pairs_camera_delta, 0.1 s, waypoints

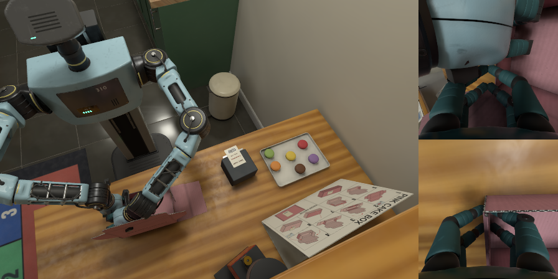R -368 282 949, -3 46 88, 96 -22 15, 4, tips 18 -11 128, 19 9 128, -19 9 129, -19 -10 128. L -344 314 858, -63 50 60, 73 11 67, 0, tips 18 6 131, 19 -7 131, -19 -7 131, -19 5 131. Base. Camera 1795, 2 -46 -89

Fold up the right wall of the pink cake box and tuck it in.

R: position x=+1 y=+0 z=+0 rotation rx=+0.4 ry=+0.8 rz=-0.4 grip=-4 thumb thumb_x=+0 thumb_y=+1 thumb_z=+0 index index_x=+0 index_y=-7 index_z=-3 middle middle_x=+0 middle_y=-6 middle_z=-3 ring ring_x=+0 ring_y=+4 ring_z=-2 | L: position x=+0 y=+4 z=+7 rotation rx=+0.1 ry=+0.1 rz=+0.0 thumb thumb_x=+0 thumb_y=-2 thumb_z=-1 index index_x=+0 index_y=+4 index_z=-2 middle middle_x=+0 middle_y=+4 middle_z=-2 ring ring_x=+0 ring_y=-5 ring_z=-2 | base forward=+0 left=+0 turn_left=+0.0
